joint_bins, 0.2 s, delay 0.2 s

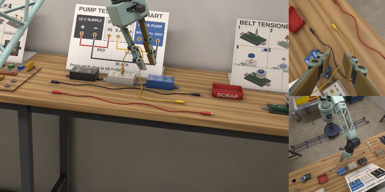R joints 2 60 57 -26 59 -31, 1081 -159 140, 8 -38 -92, -66 67 -34, 36. Torso joints 170. Camera -377 -323 586, 92 10 -37, 14 -99 7

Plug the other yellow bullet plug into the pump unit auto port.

127 132 128 111 134 116 52 128
